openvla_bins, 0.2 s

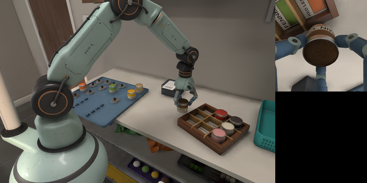R 230 55 867, 6 86 50, -93 -13 34, 47, tips 0 -32 146, 26 16 146, -27 16 146. Base. Camera 605, -6 -87 -49

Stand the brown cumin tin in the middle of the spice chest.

160 136 111 128 128 128 57 128 128 128 128 128 128 128 128 128 128 128 128
